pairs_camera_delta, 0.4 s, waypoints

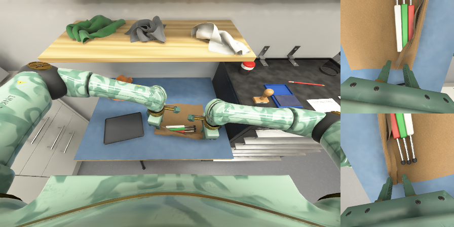R 168 104 569, 0 53 85, -1 -85 53, 27. L -57 53 586, 0 53 85, -25 82 -51, 33. Base. Head 0 58. Camera 1382, 0 -53 -85

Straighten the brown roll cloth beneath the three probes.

R: position x=+0 y=+4 z=+8 rotation rx=+0.0 ry=-0.5 rz=+0.2 | L: position x=+0 y=+8 z=+14 | base forward=+0 left=+0 turn_left=+0.0
